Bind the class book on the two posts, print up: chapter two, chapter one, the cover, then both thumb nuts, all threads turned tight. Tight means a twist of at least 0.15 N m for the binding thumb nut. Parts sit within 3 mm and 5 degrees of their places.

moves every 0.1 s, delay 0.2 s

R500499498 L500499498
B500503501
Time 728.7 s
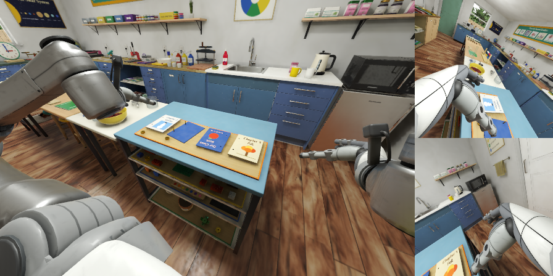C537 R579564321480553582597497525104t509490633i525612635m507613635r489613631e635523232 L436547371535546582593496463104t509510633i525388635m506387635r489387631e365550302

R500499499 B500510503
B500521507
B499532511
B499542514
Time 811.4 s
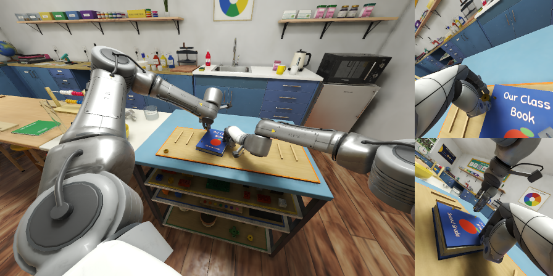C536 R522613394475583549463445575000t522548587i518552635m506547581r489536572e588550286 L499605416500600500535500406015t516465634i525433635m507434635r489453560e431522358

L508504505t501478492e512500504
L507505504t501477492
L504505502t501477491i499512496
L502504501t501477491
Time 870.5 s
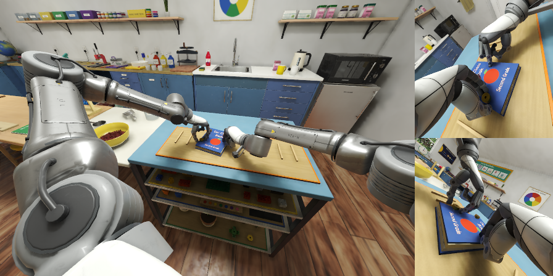C536 R522614395475583550463445575000t522548587i518556636m506547581r489536572e588550286 L491611397499600498414499449030t515472634i525427636m507426635r489456571e401524342

L501500499501452500500
L502499499501447500500
L502499499501445500500
L502499500501444501500
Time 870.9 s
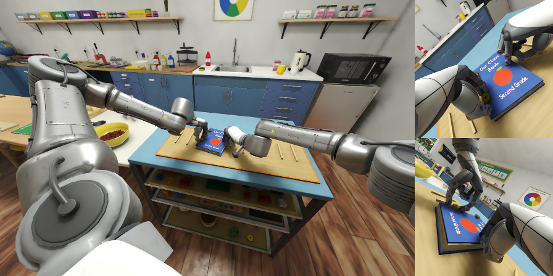C536 R522614395475583550463445575000t522548587i518556636m506547581r489536572e589550286 L491611396500600499457499410030t515472634i525427636m507426635r489456571e403526344

L501500499500444501500e553496527
L501500499500444501500
L500499499499444502500e554495520
L500500499499444502500
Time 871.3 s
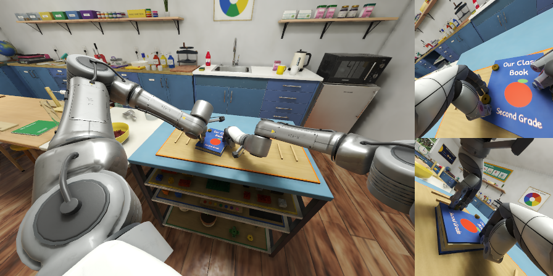C537 R522614394475583550463445575000t522548587i518556636m506547581r489536572e588550286 L491611397502600500545499410030t515472634i525427636m507426635r489456571e424525356

L502499498499447502500
L501499498499462502500
L501499498499479501500e519499504
L500499498499488500500
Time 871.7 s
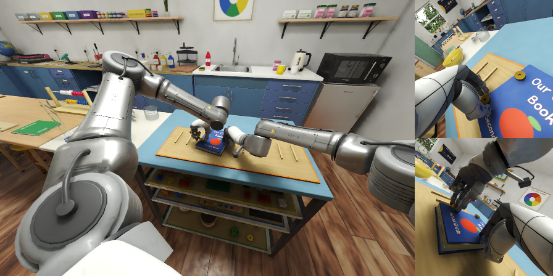C537 R521614394475583550463445575000t522548587i518556636m506547581r489536572e588550286 L491611397501600500594500467030t515472634i525427636m507426635r489456571e439525361

L501499498499491500500
L500500499499491501500
L503503497499491501500e518492500
L505504496499491500500e539465493
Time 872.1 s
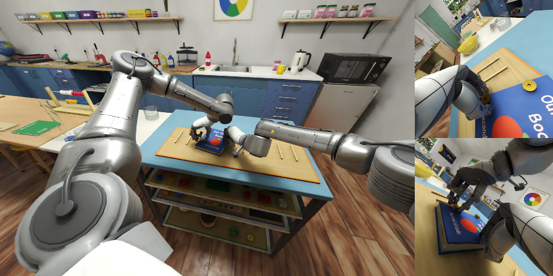C537 R521614394475583550463445575000t522548587i518556636m506547581r489536572e588550286 L491611396500600500599500485030t515472634i525427636m507426635r489457571e443525362

L500498500500490500500e547451486
L497497503501490500500t499503502e537466488
L497497502501490501500t499503502e526483493
L499499500500490501500t500500501e525490495
